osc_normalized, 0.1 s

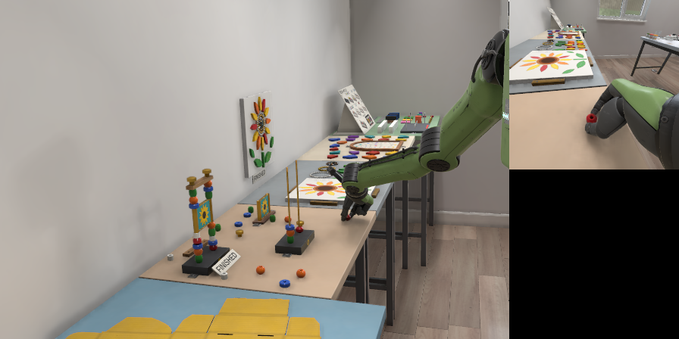R 374 -748 14, 38 -32 -87, -64 -77 0, 9, tips 16 29 124, 15 62 125, 6 44 71, -10 40 63. Base. Camera 401 894 554, 15 -96 -22, -99 -14 -6

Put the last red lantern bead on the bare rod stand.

[0.000, 0.000, 0.000, 0.000, 0.000, 0.000, 1.00, 0.000, 0.000, 0.000, 0.000, 0.000, 0.000, 0.000, 0.001, -0.008, 0.000, 0.006, -0.002, 0.000, 0.000, 0.000]
